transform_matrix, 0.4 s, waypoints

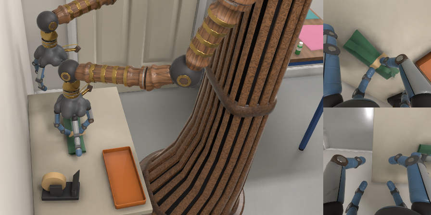R 614 -254 88, 0 0 -100, 65 76 0, 99, tips 0 -59 179, 58 0 179, 0 59 179, -59 0 179. L 553 14 37, -1 7 -100, -100 -4 0, 27, tips 0 24 177, 142 0 161, 0 -23 177, -142 0 162. Base. Camera 613 1172 1213, -25 -70 -67, -96 25 10
right matrix: -0.764 0.645 0.001 0.614 0.645 0.764 0.001 -0.254 0.000 0.002 -1.000 0.088; gripper: 0.099; thumb: 0.000 -0.059 0.179; index: 0.058 0.000 0.179; middle: 0.000 0.059 0.179; ring: -0.059 0.000 0.179
left matrix: 0.035 -0.999 -0.006 0.553 -0.997 -0.036 0.066 0.014 -0.067 0.004 -0.998 0.037; gripper: 0.027; thumb: 0.000 0.024 0.177; index: 0.142 0.000 0.161; middle: 0.000 -0.023 0.177; ring: -0.142 0.000 0.162
base: 0.000 0.000 0.000

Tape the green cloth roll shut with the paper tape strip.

right matrix: -0.765 0.644 0.001 0.614 0.644 0.765 0.000 -0.254 -0.001 0.001 -1.000 0.088; index: 0.059 0.000 0.179; middle: 0.000 0.060 0.179
left matrix: 0.035 -0.999 -0.006 0.553 -0.997 -0.036 0.067 0.014 -0.067 0.004 -0.998 0.032; gripper: 0.024; thumb: 0.000 0.023 0.177; middle: 0.000 -0.022 0.177; ring: -0.142 0.000 0.161
